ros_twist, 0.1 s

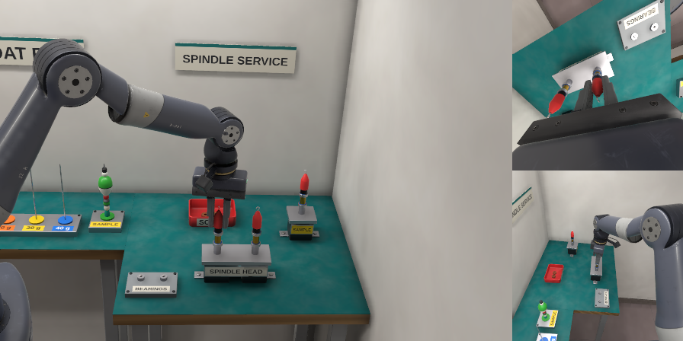R 582 79 149, -1 0 -100, -91 42 1, 20. Base. Camera 186 -1042 921, 34 81 -48, 93 -36 6

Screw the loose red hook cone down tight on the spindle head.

twist: {linear: {x: 0.000, y: 0.000, z: 0.000}, angular: {x: 0.00, y: 0.00, z: 0.00}}
gripper: {position: 0.000}
cmd_vel: {linear: {x: 0.000, y: 0.000}, angular: {z: 0.00}}
